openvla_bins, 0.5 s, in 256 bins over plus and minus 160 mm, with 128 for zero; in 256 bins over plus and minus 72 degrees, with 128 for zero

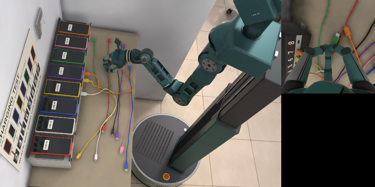R -178 -145 1411, -66 27 70, 73 45 51, 0, tips 0 -7 153, 7 4 153, -7 4 153. Base. Camera 1228, 17 -47 -87

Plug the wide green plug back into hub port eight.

129 134 133 128 128 128 1 128 127 128 128 128 128 128 128 128 128 128 128
